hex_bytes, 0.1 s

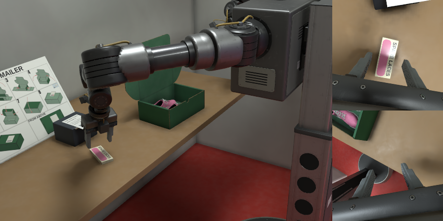R 237 551 1733, -23 94 -25, -6 25 97, 58. L -263 669 1225, -16 95 26, 86 0 52, 67. Base. Camera 730, -2 42 91, 100 5 0

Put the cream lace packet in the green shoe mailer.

8008008008008008007807D4802889800800800640800800800
